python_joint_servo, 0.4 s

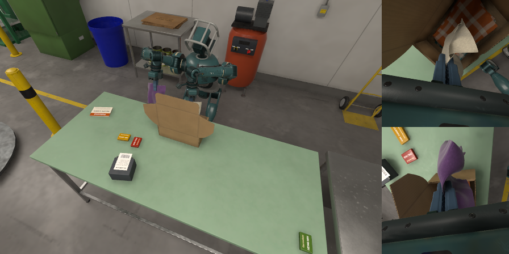R joints 125 27 -94 71 -75 99 -45, 542 -156 1099, 28 1 -96, -96 0 -28, 3. L joints 126 13 -106 57 112 -93 -22, 580 105 1071, 25 3 -97, -85 -46 -24, 3. Torso joints 245. Base. Camera 1434 411 1857, -64 -22 -74, -35 94 2
right.servo_j([2.184, 0.467, -1.645, 1.234, -1.309, 1.734, -0.792])
right.gripper.move(0.003)
left.servo_j([2.192, 0.229, -1.857, 0.988, 1.950, -1.631, -0.377])
left.gripper.move(0.003)
torso.move(0.245)
base.move(0.000, 0.000, 0.000)

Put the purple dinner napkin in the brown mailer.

right.servo_j([2.187, 0.487, -1.643, 1.256, -1.308, 1.737, -0.789])
right.gripper.move(0.000)
left.servo_j([2.161, 0.198, -1.871, 0.930, 1.957, -1.645, -0.171])
left.gripper.move(0.005)
